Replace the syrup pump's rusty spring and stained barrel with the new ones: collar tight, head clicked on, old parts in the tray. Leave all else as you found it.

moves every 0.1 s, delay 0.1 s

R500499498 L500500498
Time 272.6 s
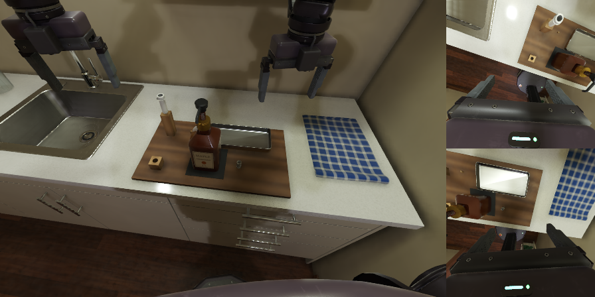C550 R539567343500600500599500512110e582495278 L429558339500600500599500512110e420494263

L500499498
R500495499e497496503 L500495498e503497504
R500488499e497489503 L501487499e502489504
R500480498e497481502 L501480499e503482504
R500475498e496478502 L500475498e505479504
R500473498e495478502 L500473498e506479504
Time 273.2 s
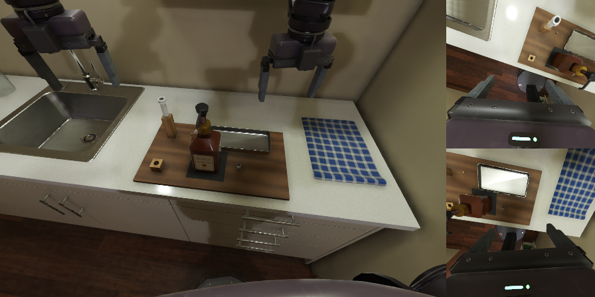C550 R539567342500600500599500512110e581493278 L429558339500600500599500512110e421492263

R500476499e496479502 L500476498e504480504
R500481499e498481503 L500481499e501481504
R501487499e500484505 L500488499e497484504
hold
hold
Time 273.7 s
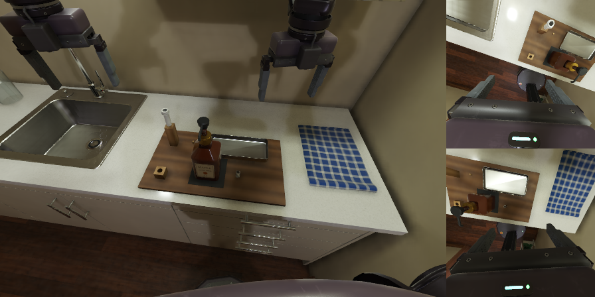C550 R539567343500600500599500511110e582495279 L429558339500600500599500512110e420494263

hold
hold
R500499498
B501502498
B503510492
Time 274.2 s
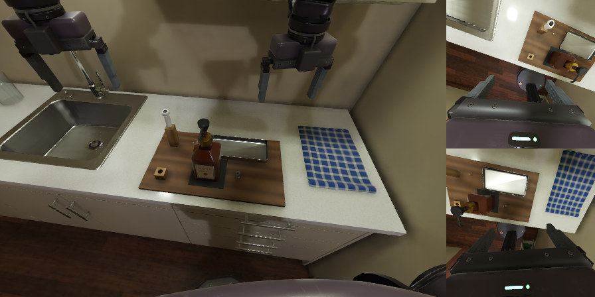C550 R539567343500600500599500512110e582495279 L429558339500600500599500512110e420494263

B507522481
B511535471
B515545463
B517551459
B518553457
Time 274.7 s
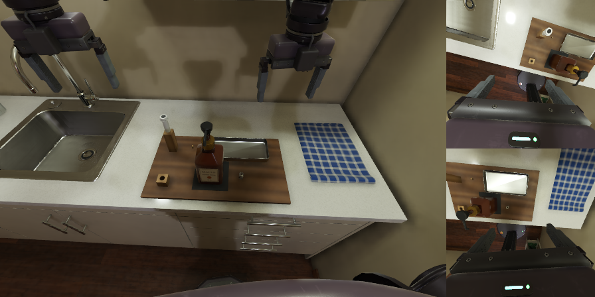C550 R538567343500600500599500512110e581495279 L428558340500600500599500512110e419494264

B518551457
B516545461
B512536468
B508526478
B504513489
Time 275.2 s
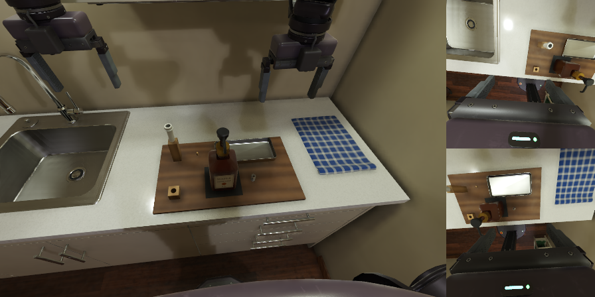C550 R540567342500600500599500512110e584495278 L430559339500600500599500512110e422493263

hold
hold
hold
hold
hold
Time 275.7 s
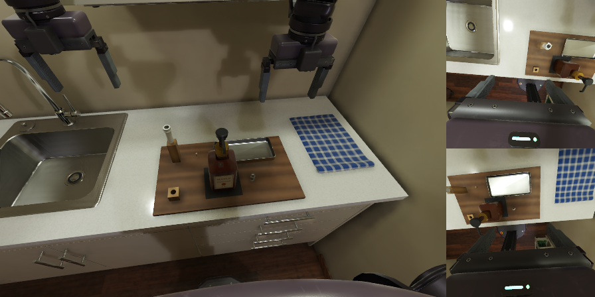C550 R539567343500600500599500512110e581495279 L429558339500600500599500512110e419494263

hold
hold
hold
hold
R500500498500500500460 L502501498
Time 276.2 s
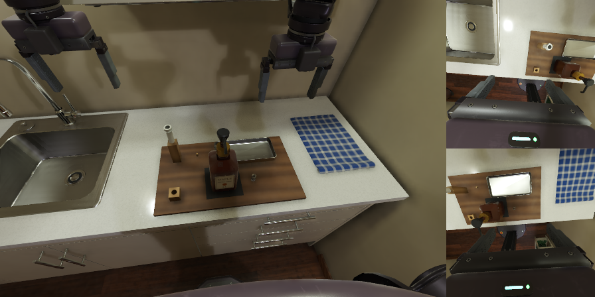C550 R539567343500600500599500512110e582495278 L429558339500600500599500512110e420494263

R491502497500500500460 L506510498501502500500
R480505495500500500460 L512520498503505500500e485505498
R469508493 L519530498509513500500e472509491
R460509491 L526536498515521500500e460517487
R453510489500500500462 L531538498519527497500e451531492
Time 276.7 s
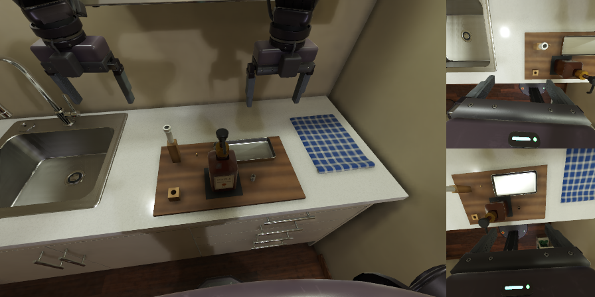C550 R527571340500600500599500512089e577496282 L437571339500599512600500493110e408498259

R450511489 L534537498521530495500e448543497
R454511491 L534536499522530493500e454544495
R462510492 L535536499521531490500
R473507494501500501500 L537536497519531488500e466547493
R484504495 L536537495517531487500e470550494
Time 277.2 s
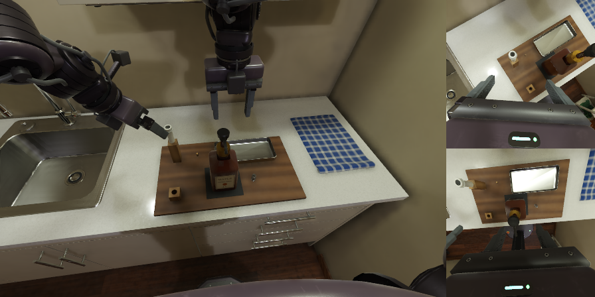C550 R505576336501600500599499511065e565498289 L457592339531586540580499440110e385521255

R493501497 L535538494516531485500e478545495
L533539494514531483500
L530540493512531481500
R502500499 L527541493510530480500
L523541492507527482500e506536526
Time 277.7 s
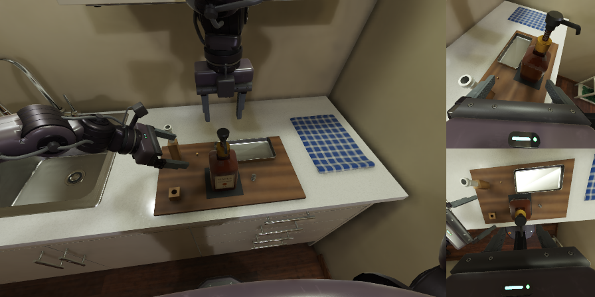C550 R502577336500600500599500512065e564498290 L474613336576559527534499406110e379542259

L520539492505522485500e511539528
L516532494503513490500e510531522
L511522495501506496500
L505510497
L502503498
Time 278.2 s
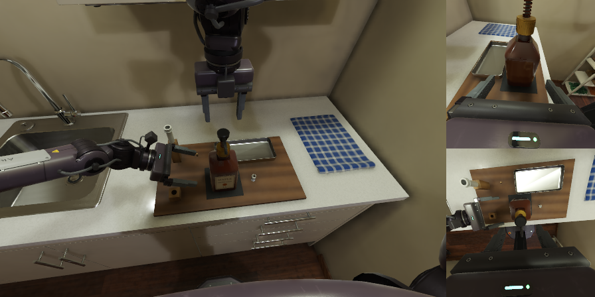C550 R502577336500600500599500512065e564498289 L480628333589545510511500401110e383554267

L501500499500500500500
hold
hold
hold
R502499498
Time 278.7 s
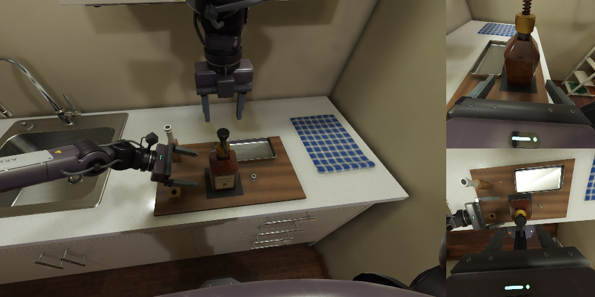C550 R502577336500600500599500512065e564498289 L480628333589545510511500401110e383555268

R503499498 L501498498
hold
hold
hold
R501510499 L510502501
R501521499 L519505502
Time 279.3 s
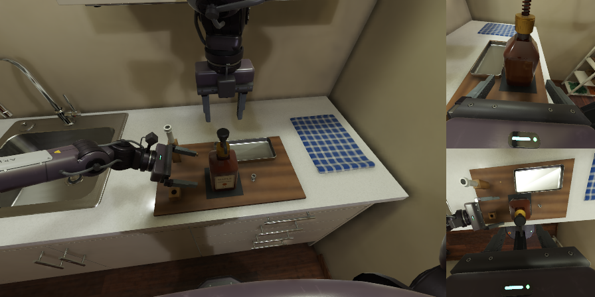C550 R502577336500600501599500512065e564499290 L481628333589545510512500401110e384555269

R501528500 L528506503
R501529500500500500460e499512511 L533505505
R501525499500500500460e498510509 L534504503
R501519498500500500460e499508508 L532501502500499500466
R501510498 L525500501
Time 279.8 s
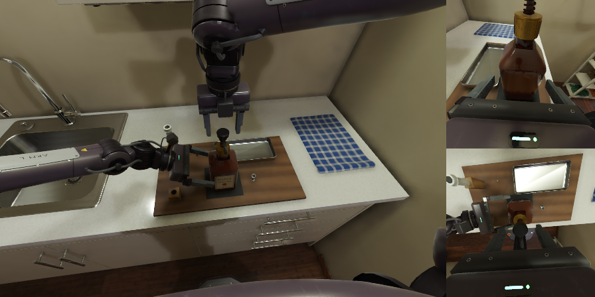C550 R502591336500600500599500512063e565504295 L496630335589545510511500401110e391559277

R501503498500500500466 L517500501
L509500500501500500500
hold
hold
hold
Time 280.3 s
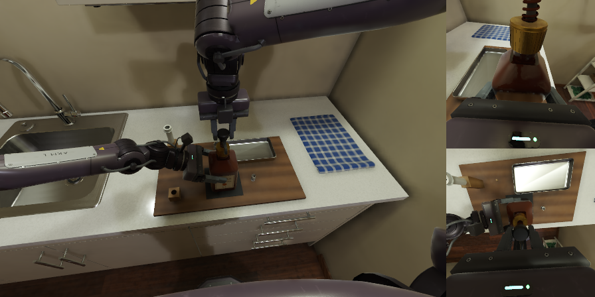C550 R502593336500600500599500512032e565505296 L503631336589545511512500401088e393560280

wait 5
R500499499
hold
hold
R501490498 L500503499
R501480498 L500506499
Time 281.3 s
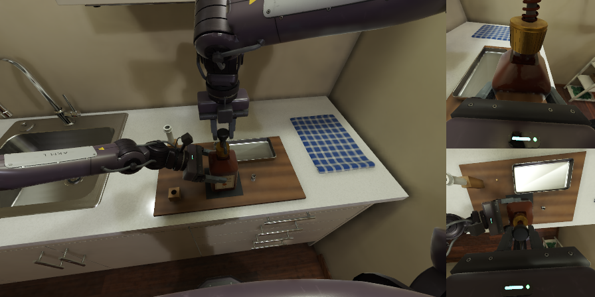C550 R502593336501600500599500512032e565504295 L503631336589545511512500401088e393560280

R500476499 L500507499
R500477499
R501476500
R501476500e494490489
R501476500e493490489
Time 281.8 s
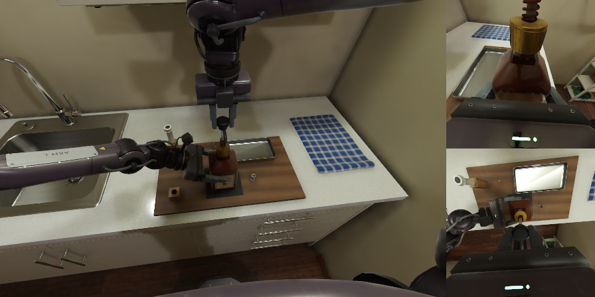C550 R502580336500600500599500512032e563500291 L503631337589545511512500401088e394560281

R500473500e493490489
R501472499e492490489
R502480499e493493492
R501489500e495497496
Re497500499
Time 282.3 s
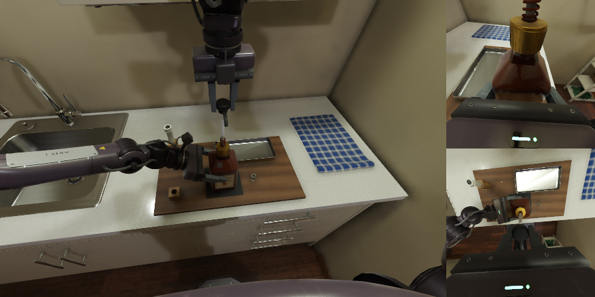C550 R502568336500600500599500512032e561495286 L503631337589545511512500401088e394560281

hold
hold
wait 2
R501500500
R501500501
hold
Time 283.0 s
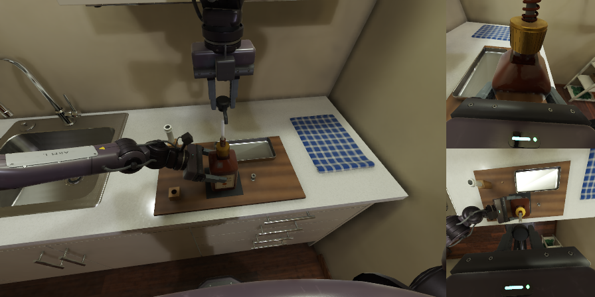C550 R502568336500600500599500512032e560495286 L503631337589545511512500401088e394560281

hold
hold
R511505501 L500505499
R522511503 L500503499
R532520504 L500501499
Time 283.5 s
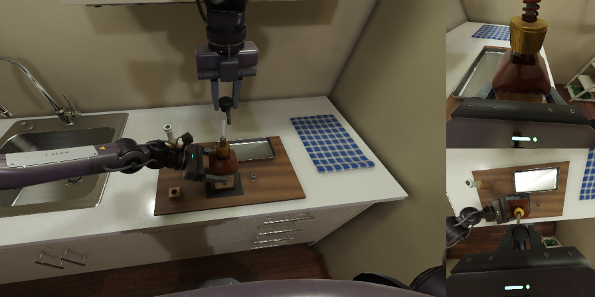C550 R506571337500600500599500512032e565496287 L503631336589545511512500401088e394560281

R538528505 L500500499
R540534505e532513506
R539538505e530514505 L500499499
R538541504e528518507
R536543504e529526511
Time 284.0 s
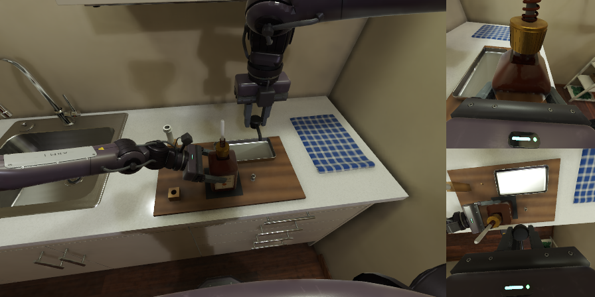C550 R527590340500600500599500512032e582504289 L502631336589545511512500401088e393560280

R535545504e527529512
R534546504e526533512
R531546504e524535511
R529548503e520536510
R527549503e518538509
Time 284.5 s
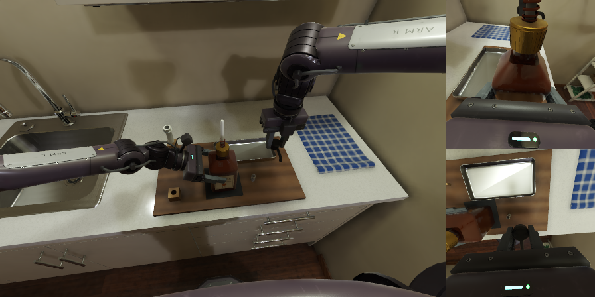C550 R545616343500600499599500512032e596522294 L502631336589545511512500401088e393560280

R524550502e514537508
R518551502e510537508
R512550501e506536508
R506542500e501531508
R502532499
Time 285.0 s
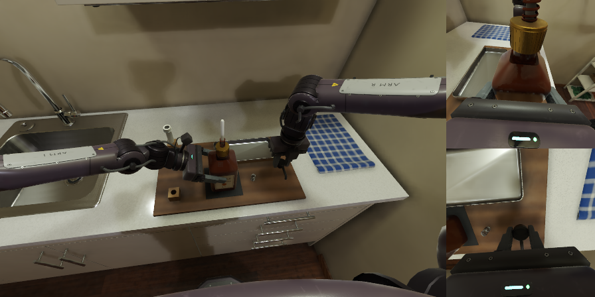C550 R554643344500600499599500512032e602541298 L502631336589545511512500401088e393560280

R499522499
R499515498500500500523
R499507498
R500502499
hold
